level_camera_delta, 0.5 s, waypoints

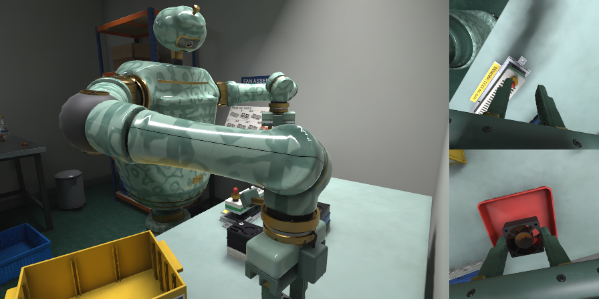R 79 291 290, 1 100 1, 73 -1 68, 49. L 186 193 891, 0 100 -1, 96 -1 -27, 36. Base. Camera 1179, 0 22 98, 100 1 0

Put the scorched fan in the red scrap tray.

R492539500500500500487 L500500500 B500500500
